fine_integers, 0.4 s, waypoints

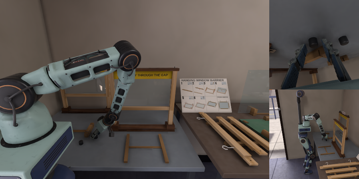R 394 -83 30, 33 55 -76, -86 51 0, 46. Base. Camera -335 -364 582, 95 2 -30, 2 -100 -1
39378,-8250,3011,-12295,21707,4482,4637,0,0,0

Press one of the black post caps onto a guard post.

39578,-8246,2811,-12327,21788,4314,4576,1,-3,-1
